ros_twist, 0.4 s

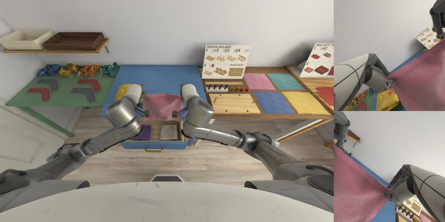R 544 -81 1058, 50 4 -87, 86 9 50, 0, tips 17 42 133, 18 58 134, 7 48 68, -11 47 60. L 545 129 1057, 49 -5 -87, -86 7 -50, 0, tips 17 -43 134, 17 -59 135, 7 -48 67, -11 -47 60. Base. Head 0 54. Camera 128 0 1500, 58 0 -81, 0 -100 0

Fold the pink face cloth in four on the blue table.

right_twist: {linear: {x: -0.008, y: 0.001, z: -0.079}, angular: {x: 0.00, y: 0.00, z: 0.00}}
right_gripper: {position: 0.000}
right_thumb: {thumb_x: 0.000, thumb_y: 0.000, thumb_z: 0.000}
right_index: {index_x: 0.000, index_y: 0.000, index_z: 0.000}
right_middle: {middle_x: 0.000, middle_y: 0.000, middle_z: 0.000}
right_ring: {ring_x: 0.000, ring_y: 0.000, ring_z: 0.000}
left_twist: {linear: {x: -0.008, y: 0.002, z: -0.077}, angular: {x: 0.00, y: -0.02, z: 0.00}}
left_gripper: {position: 0.000}
left_thumb: {thumb_x: 0.000, thumb_y: 0.000, thumb_z: 0.000}
left_index: {index_x: 0.000, index_y: 0.000, index_z: 0.000}
left_middle: {middle_x: 0.000, middle_y: 0.000, middle_z: 0.000}
left_ring: {ring_x: 0.000, ring_y: 0.000, ring_z: 0.000}
cmd_vel: {linear: {x: 0.000, y: 0.000}, angular: {z: 0.000}}
head: {pan: 0.00, tilt: 0.00}
